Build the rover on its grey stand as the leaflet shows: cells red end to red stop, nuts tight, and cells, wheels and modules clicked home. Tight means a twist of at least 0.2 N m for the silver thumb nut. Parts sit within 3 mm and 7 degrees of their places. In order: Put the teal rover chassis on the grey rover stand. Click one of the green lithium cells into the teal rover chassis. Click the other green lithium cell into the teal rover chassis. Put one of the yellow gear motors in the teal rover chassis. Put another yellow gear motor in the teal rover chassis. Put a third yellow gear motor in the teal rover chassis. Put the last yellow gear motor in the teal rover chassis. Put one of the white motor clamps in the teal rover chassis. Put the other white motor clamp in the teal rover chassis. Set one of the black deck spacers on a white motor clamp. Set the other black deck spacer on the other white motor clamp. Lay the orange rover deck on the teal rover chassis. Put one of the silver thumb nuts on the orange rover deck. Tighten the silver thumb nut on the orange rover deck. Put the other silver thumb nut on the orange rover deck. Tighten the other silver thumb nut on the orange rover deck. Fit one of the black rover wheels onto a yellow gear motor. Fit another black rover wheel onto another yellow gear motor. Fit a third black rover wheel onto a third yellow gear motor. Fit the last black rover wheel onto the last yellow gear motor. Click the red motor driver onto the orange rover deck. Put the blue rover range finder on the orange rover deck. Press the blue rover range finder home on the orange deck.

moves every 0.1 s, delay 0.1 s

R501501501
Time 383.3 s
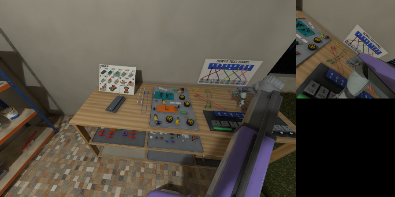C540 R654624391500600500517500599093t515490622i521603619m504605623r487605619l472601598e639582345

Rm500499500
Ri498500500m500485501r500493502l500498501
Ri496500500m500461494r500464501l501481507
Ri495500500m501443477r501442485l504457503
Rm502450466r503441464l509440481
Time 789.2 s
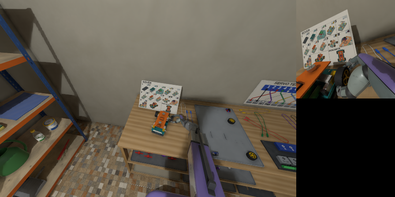C541 R559710414422554533539499592051t514514622i523580623m506579623r493528564l484531556e581676350

R496499501
R495499501
R495499501
R497499501
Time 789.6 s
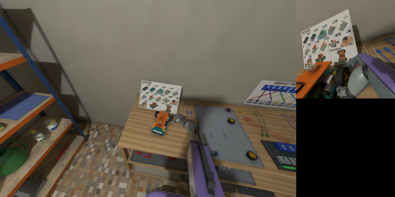C541 R557710415422554533539499592051t514514622i523580623m506580623r493528564l484531556e580676350

R498499500
Rt503526494
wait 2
Rt502517497i499493500m500489498
Rt500504500i500498500m500497500r500500499
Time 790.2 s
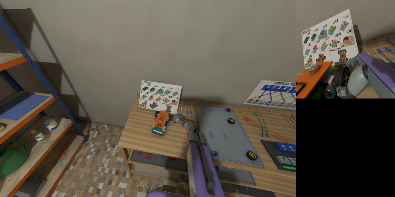C541 R556710415422554533539499592054t514512622i524581623m506581623r493528564l484531556e580676350

Rt500499500i500501500m500501500r500500499
Rr499500500
Rt500499500i500501500r499500500
Rm500501500r500500499
Rt500496500i500503500m500503500r500500499
Rt500493499i500509499m500509499r500500503l500499504
Rt501493500i500510499m500509500r499502506l499500508
Rt501496500i500506499m500506500r499502508
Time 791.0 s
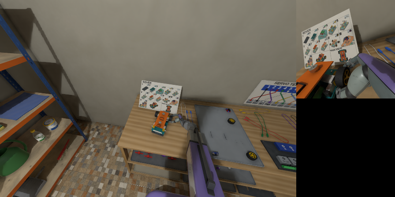C541 R556710415422554533539499592067t514506622i524588623m506588623r492528567l483530558e579676350

Rm500502500r499501505l499502509
Ri500499500r500501503
Rr500501503l500502505
Rr500501503
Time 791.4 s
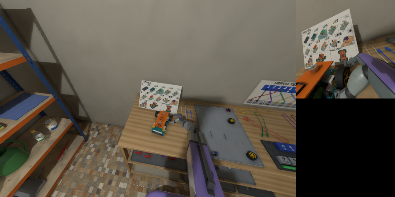C541 R556710415422554533539499592073t515504622i524591622m506592623r492531575l482532568e579676350

R504497498t500499500i500501500m500501500r500501503
R512491494t500498500i500502500l500500502
R524487488500501500500m500501500
R539487479499502498500
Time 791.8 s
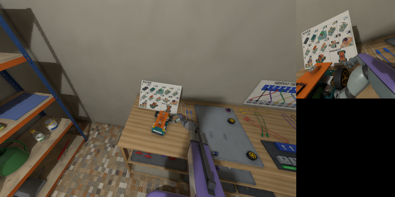C541 R561708413423554533539499592075t515502622i524593622m506592623r492532578l481532570e583674348

R550490471498503496500
R557493466498504496500
R558494465498504496500
R559495465498505495500
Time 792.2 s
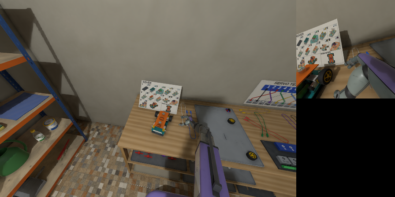C541 R582705401427558536544500590076t515502622i524593622m506593623r492532578l481532571e598669336

R558495465497505495500
R559495464497504495500
R559495464497504495500
R559495464497504495500
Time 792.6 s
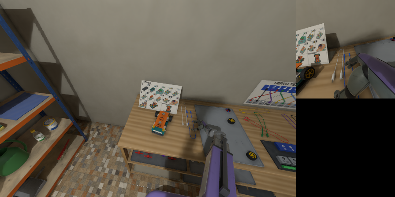C541 R606703387434564538549500587076t515502622i524593622m506593623r492532578l481532571e613665324

R559495465497505495500
R559495465497505495500
R559496465497504495500
R558495465497504495500
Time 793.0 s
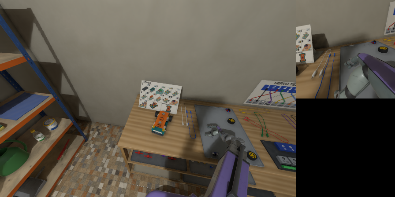C541 R630701372440570540555500584076t515502622i524593622m506593623r492532578l481532571e629661312

R558495465497504495500
R559495465496505495500
R559495465496505496500
R559496465496505496500
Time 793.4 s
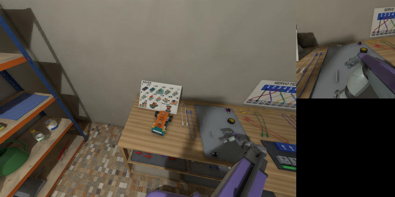C541 R654699358447575540560500580076t515502622i524593622m506593623r492532578l481532571e645658302

R558497465497504495500
R559497465497504495500
R558499466496505495500
R554502468496505496500
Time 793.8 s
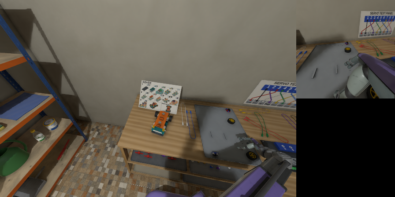C541 R677699344454579540565500576076t515502622i524593622m506593623r492532578l481532571e662655292

R549505471496504496500
R540511476497504496500
R528515484497503497500
R514516492498502498500
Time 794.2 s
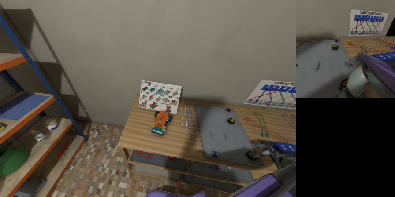C541 R694703334459583538569500573076t515502622i524593622m506593623r492532578l481532571e674658285

R505513497499501498500
R500507499
R499502500
hold
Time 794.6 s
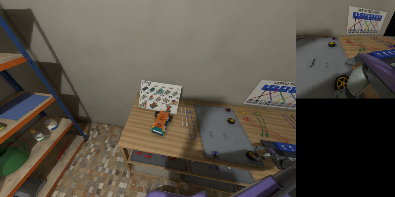C541 R695707333461584538569499572076t515502622i524593622m506593623r492532578l481532571e675661285

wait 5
R499500501
hold
hold
R499499500
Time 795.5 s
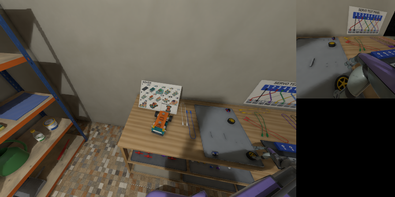C541 R695707334461584538569500572076t515502622i524593622m506593623r492532578l481532571e675661285

hold
R499502499
R498511496
R497519494
R498522495
R499520498
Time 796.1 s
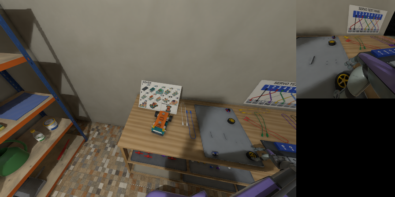C541 R695712332461584538569499572076t515502622i524593622m506593623r492532578l481532571e674666283

R499512500
R499504500
hold
Rt500503500i500498501m500498500
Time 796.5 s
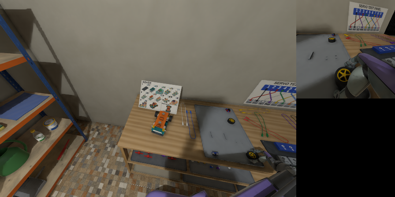C541 R694717332461584538569499572075t515502622i524593622m506592623r492532578l481532571e674669283

Rt500506500i500494501m500494500
Rt500509500i500491501m500491500
Rt500510500i500490500m500490500
Rt500508500i500489500m500489500
Rt500506500i500491500m500495500
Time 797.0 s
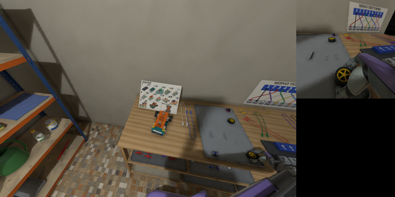C541 R694717332461584538569499572054t515512622i524581623m506581623r492532578l481532571e674669284

Rt500497500i499500500m500499500
Rt501509499i499497500m500495499r500499497l501500498
Rt501521496i499491499m500490497r500499496l502499496
Rt501526495i499488499m500488497r500499496
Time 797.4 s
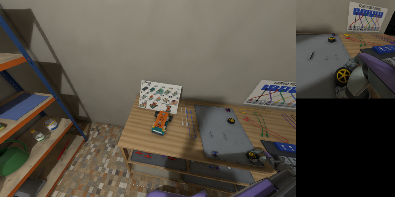C541 R694717332461584538569500572052t516513622i523580623m506580623r492531576l482532569e674669284

Rt501524495m500488497r500499496l502500496
Rt502528493i499484498m500483496r500499496l502500496
Rr500499496l501499496
Rr500499496l501499496
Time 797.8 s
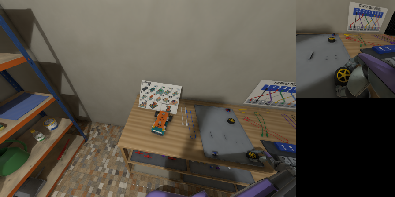C541 R694717332461584538569500572051t515513622i524579623m506579623r492530572l483531563e674669284

Rt501527493r500499496l501499496
Rr500499496
R499490498r500499496l500500498
R499476495499500499500r500499496
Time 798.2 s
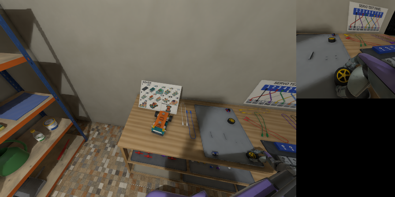C541 R694716332461584538569500572051t515513622i524578623m506579623r492529568l484530559e674668283

R496464481497499497500
R492458462495498495500r499500497l500501499
R481459455493498492500
R468461458491497490500
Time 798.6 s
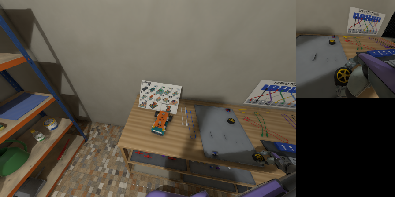C541 R691701319467589532568499573051t515513622i524578623m506579623r492528565l483531557e667653274

R451468475490496490500
R439477493490496490500
R439486517490496489500
R449492537490496489500
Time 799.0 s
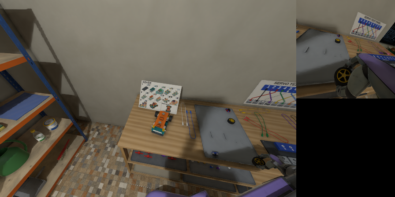C541 R670691315480596518565499576051t515513622i524578623m506579623r492528565l483531557e642640275

R459495552491497490500
R465497560493497491500
R465498562494497491500
R461499560494497492500
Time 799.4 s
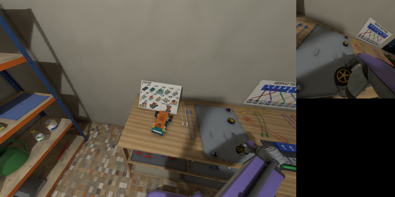C541 R656690337493600506561500579051t515513622i524578623m506579623r492528565l483531557e624637296

R456499556495498493500
R451499553496498494500
R448499548496498494500
R444500544496498494500
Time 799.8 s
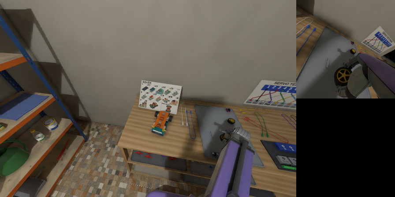C541 R637690359502600498559500581051t515513622i524578623m506579623r492528565l483531557e606636316

R441500539496498494500
R438500535496498495500
R436499530497498495500
R434499526497498495500
